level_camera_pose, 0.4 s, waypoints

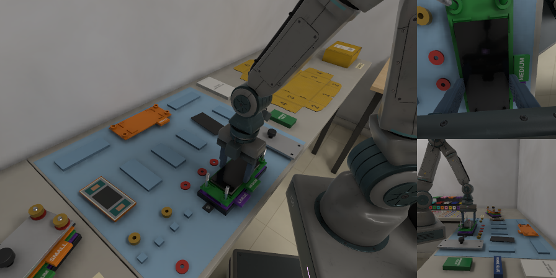R 113 483 464, -1 100 0, 78 0 -63, 67. Base. Camera 543, 5 63 77, 100 -9 0
R528621366499600500578500437067 B500500500

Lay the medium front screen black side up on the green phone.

R528622366499600500578500437063
